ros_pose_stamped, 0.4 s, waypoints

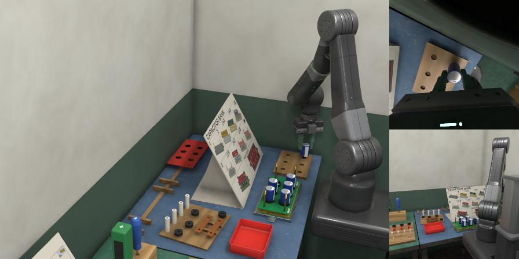R 256 -314 847, 0 0 -100, -86 -51 0, 33. Base. Camera 108 1512 1766, 29 -85 -43, -94 -33 2
pose: {position: {x: 0.2565, y: -0.3142, z: 0.8473}, orientation: {x: -0.868, y: 0.497, z: 0.002, w: 0.001}}
gripper: {position: 0.0335}
base: {forward: 0.0000, left: 0.0000, turn_left: 0.000}

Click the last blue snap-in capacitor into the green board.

pose: {position: {x: 0.2680, y: -0.2674, z: 0.9098}, orientation: {x: -0.925, y: 0.381, z: 0.001, w: -0.001}}
gripper: {position: 0.0000}
base: {forward: 0.0001, left: 0.0000, turn_left: 0.000}
